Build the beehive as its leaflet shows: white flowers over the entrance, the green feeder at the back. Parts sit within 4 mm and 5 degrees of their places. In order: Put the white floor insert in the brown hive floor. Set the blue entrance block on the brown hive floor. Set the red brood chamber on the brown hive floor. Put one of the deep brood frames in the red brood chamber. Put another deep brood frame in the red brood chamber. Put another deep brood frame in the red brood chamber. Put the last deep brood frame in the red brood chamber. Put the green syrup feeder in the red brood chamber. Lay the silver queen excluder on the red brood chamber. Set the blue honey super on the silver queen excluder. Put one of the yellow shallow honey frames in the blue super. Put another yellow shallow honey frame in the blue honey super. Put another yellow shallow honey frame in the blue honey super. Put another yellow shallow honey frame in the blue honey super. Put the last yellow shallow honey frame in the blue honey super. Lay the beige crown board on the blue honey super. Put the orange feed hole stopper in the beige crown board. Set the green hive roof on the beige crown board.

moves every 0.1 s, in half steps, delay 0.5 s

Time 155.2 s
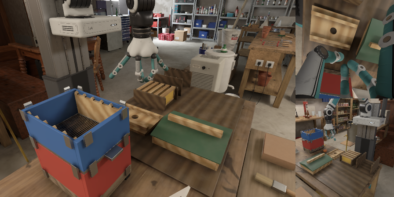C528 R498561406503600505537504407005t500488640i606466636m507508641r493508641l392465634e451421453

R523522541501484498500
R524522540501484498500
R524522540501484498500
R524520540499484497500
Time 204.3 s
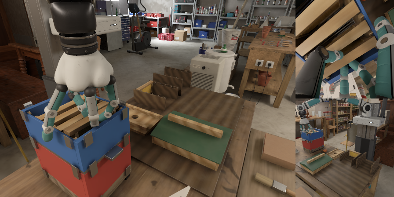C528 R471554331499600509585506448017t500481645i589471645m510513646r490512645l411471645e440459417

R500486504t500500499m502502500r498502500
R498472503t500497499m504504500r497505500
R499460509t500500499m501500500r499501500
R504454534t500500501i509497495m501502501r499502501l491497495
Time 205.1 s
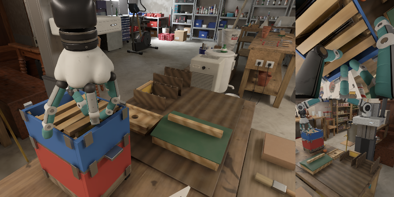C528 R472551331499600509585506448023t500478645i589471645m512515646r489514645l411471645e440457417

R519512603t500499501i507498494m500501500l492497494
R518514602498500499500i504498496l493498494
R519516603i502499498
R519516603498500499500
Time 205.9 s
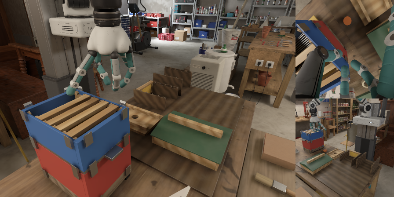C528 R478547365499600506585504447027t500478647i611464631m513517647r487517647l390464632e441428438

R516534596499500497500
R516536596499500497500
R518536595498500499500
R518536595498500499500
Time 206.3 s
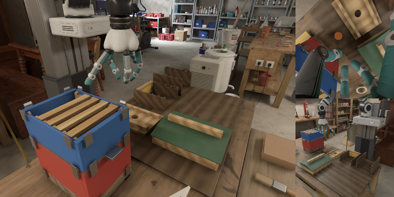C528 R482552387500600505585503447027t500478647i613463629m513517647r487517647l387464629e442420448

R518536595
R515536595498500499500
R515536595
R516536596499500497500
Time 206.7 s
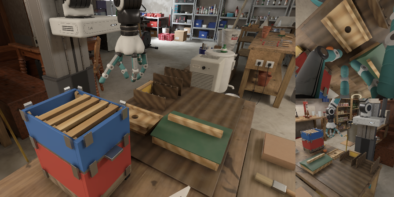C528 R486560409501600503585501447027t500478647i613463629m513517647r487517647l387464629e446416455

R518536595499500497500
R516536594498500499500
R516536594498500499500
R516534589499500497500
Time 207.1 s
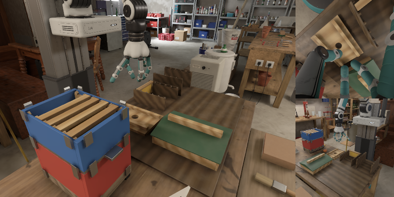C528 R490568430501600501585500447027t500478647i613463629m513517647r487517647l387464629e452416462

R513530580499500497500
R509522560
R506514539
R501506517
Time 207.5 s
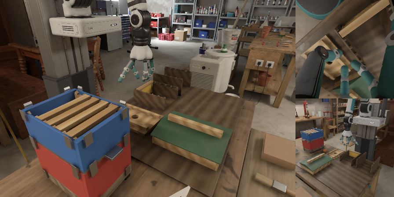C528 R493576451502600499585498447027t500478647i613463629m513517647r487517647l387464629e461418469

R500500504
hold
hold
hold
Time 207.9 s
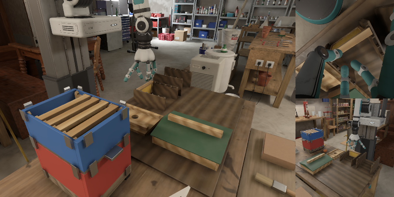C528 R497583468502600498584497447027t500478647i613463629m513517647r487517647l387464629e469422477

hold
R495500497
R496500495
hold
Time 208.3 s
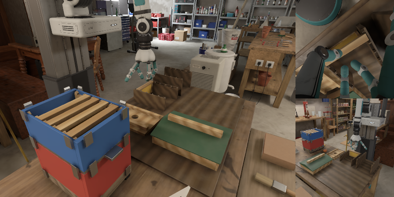C528 R497584470503600498584497447027t500478647i613463629m513517647r487517647l387464629e470423479

hold
hold
R496512500
R496528500
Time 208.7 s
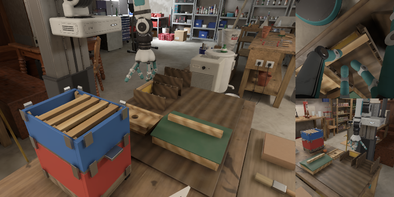C528 R497584470503600498584497447027t500478647i613463629m513517647r487517647l387464629e470423478

R498530499
R498526499
R496520500
R497516501
R498514499
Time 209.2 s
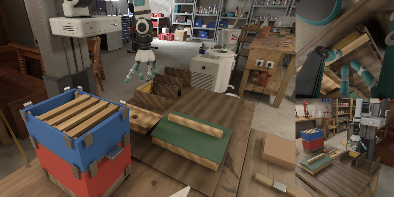C528 R497585470503600498584497447027t500478647i613463629m513517647r487517647l387464629e471424478

R497514501
R498508499
hold
hold
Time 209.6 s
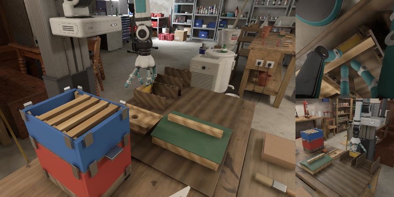C528 R497592470503600499584497447027t500478647i613463629m513517647r487517647l387464629e476429476

R496498500t500503500m499498500r501498500
Rt500506500m497496500r503496500
hold
Rt500505500m497496500r504496500
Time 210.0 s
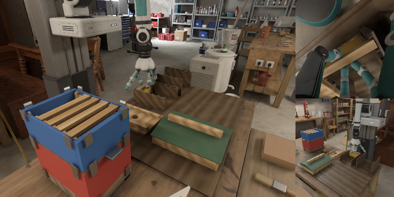C528 R497595470503600499585497447027t500478647i613463629m513517647r487517647l387464629e478432476

Rt500504497m498498498r502497498
Rt500508495i496501503m497495496r503494496l503501503
Rt500511493i494502505m495492494r505492494l506502505
Ri494502505r504492495
Rt500511494i494502505r504492495l506502505
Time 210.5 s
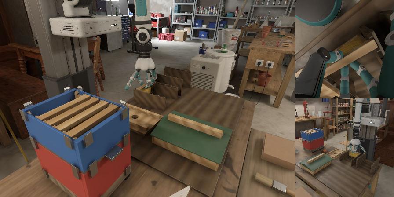C528 R497595470503600498585497447021t500482648i613463629m511515647r489515647l387464629e478432476

Ri494502505l506502505
Ri494502505m497492496l506502505
R498496499i494502504r503492496l506502504
R498488499i494502504l506502504
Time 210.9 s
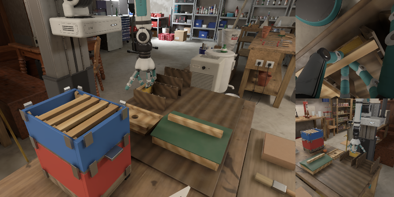C528 R497595470503600499585497447018t500483647i609465633m510514646r491514646l391465632e478432476

R497476501i494502504l507502504
R497458501i493502504r503491496l507502504
R497444498l507502504
R497434498r502491496l507502504
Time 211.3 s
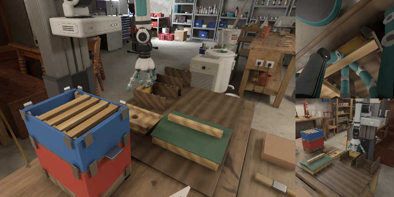C528 R497595470503600498585497447018t500483646i603466637m509514646r491514646l396467637e478432476

R498428496i497501501m498492496
R491418485
R483414468i497501501
R470424443
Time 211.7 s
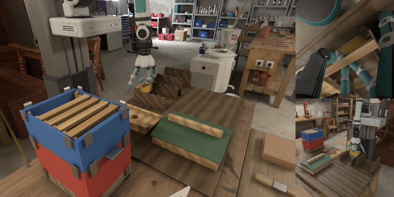C528 R497590470503600498584497447018t500483646i596469642m510514646r491514646l404469641e475427477

R461442420
R456454410
R455458407501500503500
R456460405
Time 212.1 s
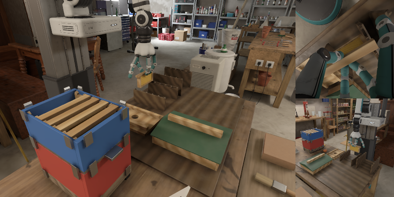C528 R496574469503600498585496447018t500483647i591470644m510514646r490514646l410471645e461415480

R456460405
R455460407
R455460407498500503500
R455460407m499492497r502490495
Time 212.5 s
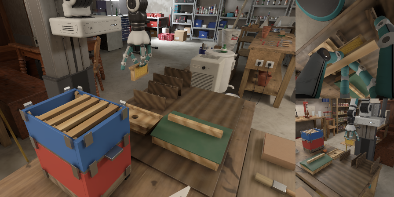C528 R489560453503600499585497447018t500483647i589471645m510514646r490514646l411471645e445408478

R456460405
R456460405501500503500
R455460407
R455460407
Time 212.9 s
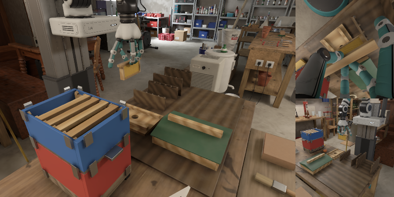C528 R480551433503600500585497447018t500483647i589471645m510514646r490514646l411471645e436405474

R455460407
R455462407499500502500
R455466407
R455480404
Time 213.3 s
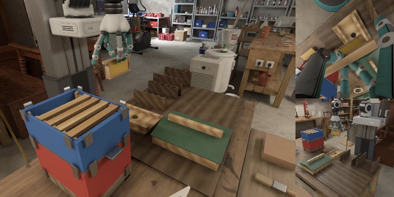C528 R471542412502600500585499447018t500483647i589471645m510514646r490513646l411471645e431405470

R453494403501500503500
R453500403
R453500403
R456500410t500512494m500492497r501491496
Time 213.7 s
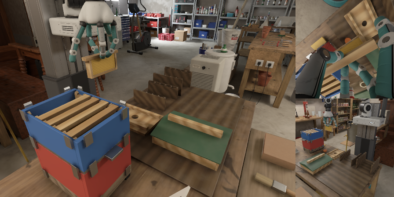C528 R462534391501600500585499447018t500483647i589471645m510514646r490513646l411471645e428407463

R459504419499500502500
R470514443
R483520468
R493512488
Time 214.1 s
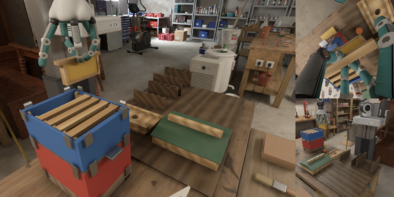C528 R452531369500600501585501447018t500483647i589471645m510514646r490513646l411471645e427413451

hold
R500498504
hold
hold
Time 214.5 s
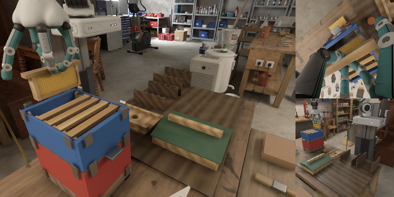C528 R443534351499600502585502447018t500482647i589471645m510513646r490513646l411471645e425423437

hold
R501498506
hold
R500496504
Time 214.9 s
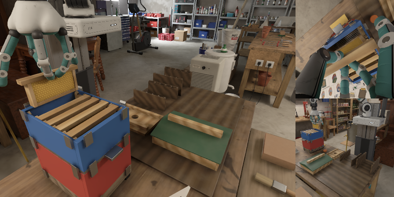C528 R443535350499600501585501447018t500482647i589471645m510513646r490513646l411471645e425423437

hold
hold
Rt500513493m500492497r500491496
R500504504
